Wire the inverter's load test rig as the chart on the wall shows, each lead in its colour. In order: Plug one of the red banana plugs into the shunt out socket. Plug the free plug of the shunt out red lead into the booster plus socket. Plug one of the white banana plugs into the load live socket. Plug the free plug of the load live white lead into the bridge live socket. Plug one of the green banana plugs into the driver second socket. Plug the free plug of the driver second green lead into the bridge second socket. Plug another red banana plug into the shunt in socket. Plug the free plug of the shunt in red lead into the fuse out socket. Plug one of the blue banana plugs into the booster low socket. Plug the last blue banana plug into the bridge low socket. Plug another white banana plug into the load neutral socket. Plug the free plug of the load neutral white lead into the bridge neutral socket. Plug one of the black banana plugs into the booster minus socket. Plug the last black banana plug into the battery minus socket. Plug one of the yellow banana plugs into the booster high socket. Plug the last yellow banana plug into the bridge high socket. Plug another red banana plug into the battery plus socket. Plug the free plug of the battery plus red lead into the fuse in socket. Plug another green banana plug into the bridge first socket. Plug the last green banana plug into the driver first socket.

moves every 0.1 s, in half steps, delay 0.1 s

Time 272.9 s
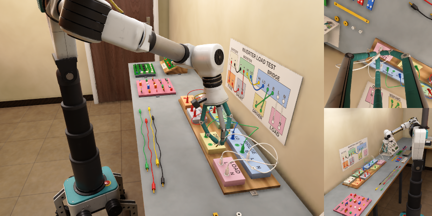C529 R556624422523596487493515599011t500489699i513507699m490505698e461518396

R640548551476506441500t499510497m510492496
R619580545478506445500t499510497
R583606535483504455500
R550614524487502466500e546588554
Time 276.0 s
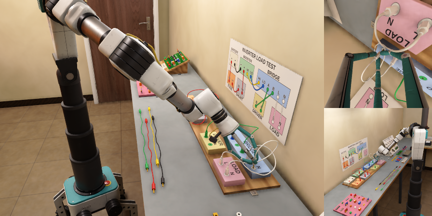C529 R589655432561573468508534594011t500489698i513507699m491506698e482548415

R499506502502500501500
R498502499507500511500
R501498496512500523500
R504492495517500533500
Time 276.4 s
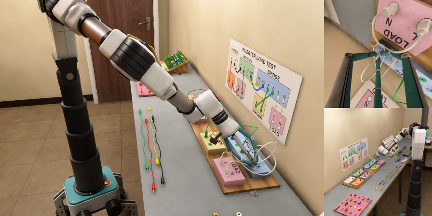C529 R590657432560574469508533594011t500489698i512507699m491506698e482549416

R505492497519500537500
R505492497519500539500
R507492498519500539500
R507492498521500541500
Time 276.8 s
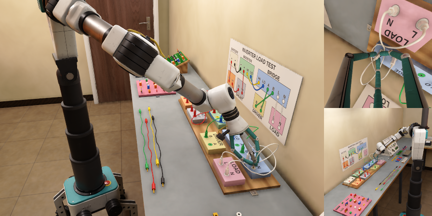C529 R590657431546586476503525597010t500489698i511506698m491506698e484546417

R506494499520500538500
R502494501515500528500
R499496504
hold
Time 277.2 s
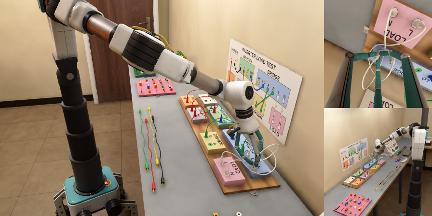C529 R590657431528595486499515599009t500489698i510506698m491505698e489545422

hold
Rt500507498i493496498m508495497
Rt500506499i495497498m507496498
Rt500508498i492496497m510494496
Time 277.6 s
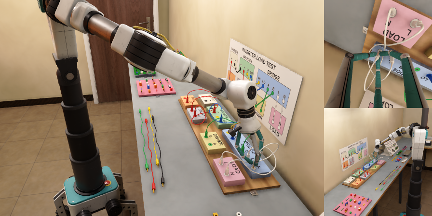C529 R590657432525596487498514599008t500490698i510505698m491506698e490545424

R494498501t500516494i482490492m520488491
R493502502t500525489i470483485m531481484
R493506502t500525489i470483484m531481483
R496514502t500526488i469482483m533480481
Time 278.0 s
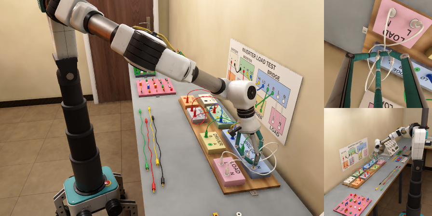C529 R590657432525596487498514599006t500491698i509505698m492506698e490545424

R496522502t500529487i466480481m536478479
R496530502
R496534502
R496534502i466480481
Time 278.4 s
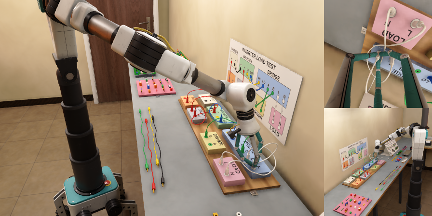C529 R590659432525596487499514599005t500492697i508505697m492505698e491546425

hold
R496528502
hold
hold
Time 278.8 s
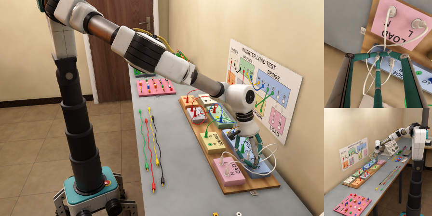C529 R590661432526596487499514599005t500492697i507505696m492505698e491548426

R496512502t500525489i470482484m533481482
R496502502t500511495i485491494m518490492
R496496502t500495501i503501501m499501500
R496494502t500490502i509505503m492505502
Rt500490502i510506503m491506502
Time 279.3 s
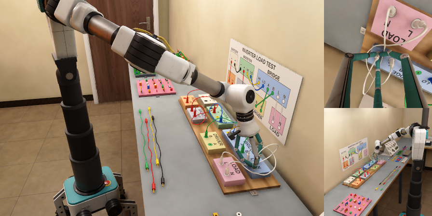C529 R590661432525596487498514599007t500489697i508505697m491505698e491548426

Rt500492502i509506503m492505502
Rt500498501m497502501
Ri506503502
R496494502m501499499
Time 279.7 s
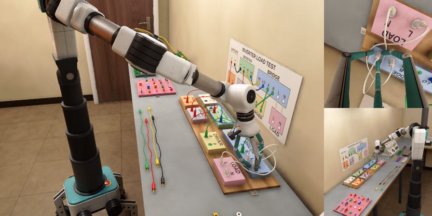C529 R590661431525596487498514599027t500479700i515509699m482510700e491547425

Rt500501499
R496492502
R494474501i504502501
R493448502
R492410501i500500499
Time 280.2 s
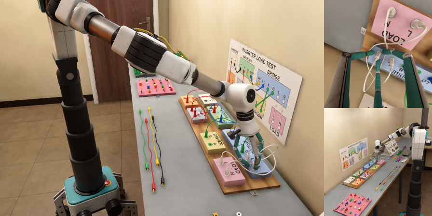C529 R590660432525596487498514599027t500481699i518510700m483509699e491547424

R486378501i498499499
R473356501499500502500i497498499e476434451
R455348501499500504500
R419366503496500507500
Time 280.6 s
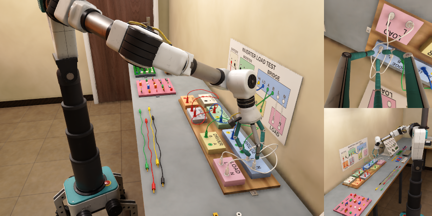C529 R589644432525596487498514599027t500481699i518511700m483509699e487539418

R385394503496502507500
R354432503494502508500
R338464503492502509500
R330490504494500510500
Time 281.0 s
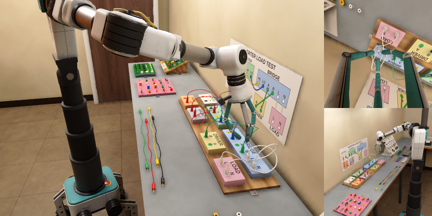C529 R574626432522596485499516599026t500481699i517510699m483509699e477529406

R329510506493502512500
R332528505493502512500
R334548505491502514500
R343566504491502514500
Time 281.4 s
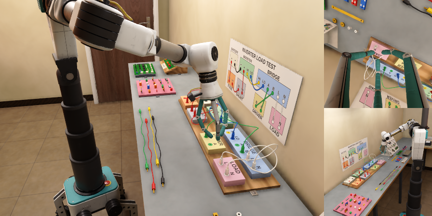C529 R548627432517597481498520598026t500481699i517510699m483509699e465522398

R351584506490502515500
R361596507490502515500
R373604506489502517500
R390604504490502515500
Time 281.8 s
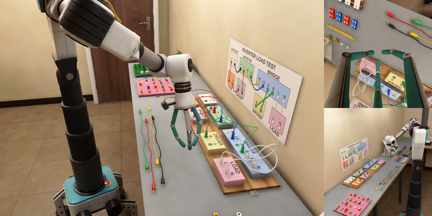C529 R524638432510596475498525597026t500481699i517510699m483509699e461520396

R405596504491502514500
R427582504
R442568504495500506500
R457554501
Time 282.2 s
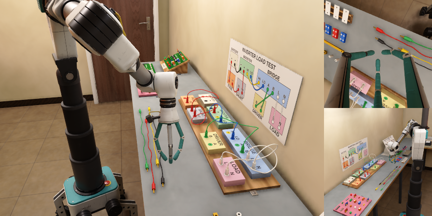C529 R508654433503595470497530595026t500481699i517510699m483509699e465525398

R466542500
R476530501
R482522503
R487512503
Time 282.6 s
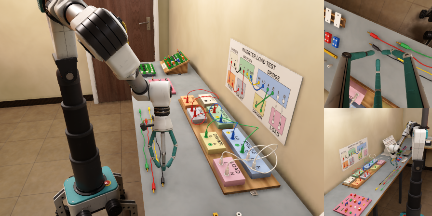C529 R503662432502595469496531595026t500481699i517510699m483509699e467529400

hold
hold
R497498500
hold
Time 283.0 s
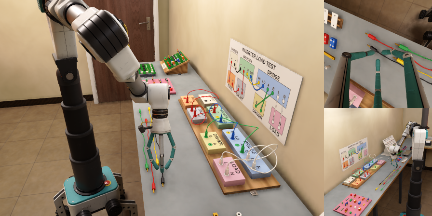C529 R501664433502595469496531595026t500481699i517510699m483509699e467529400

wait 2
Rt500502500i498499500m502499500
Rt500507498i490494497m509495497
Rt500501500i498499500m501500500
Rt500508498i489494496m510494497
Rt500497502i504503502m496502502
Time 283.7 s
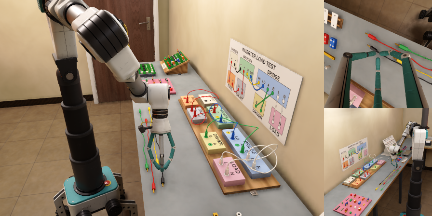C529 R501664433502595469496531595016t500485698i512507698m488507698e467529400

hold
hold
R498502493t500498500
R498508483i501500500m499501500
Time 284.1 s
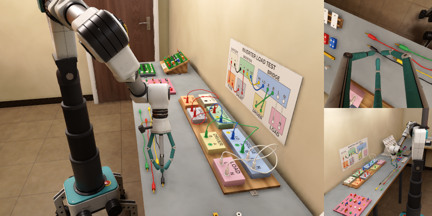C529 R501664433502595469496531595021t500483700i514509700m485508699e467529400

R499516473
R500522469
R499524473502502501500
R500522482
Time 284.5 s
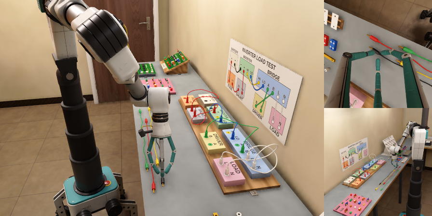C529 R502667429501595469496531595022t500482699i515509700m485509699e467529400

R498520490
R498516496500500500500
R497514497
R496512499
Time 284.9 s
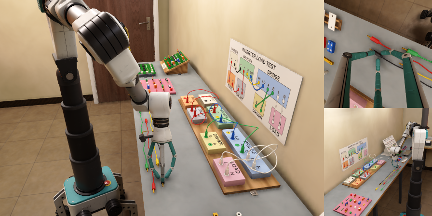C529 R502670427501595469497531595023t500482699i515509700m485509699e467530400

R496508492
R497506487
R497506485
Rt500502500
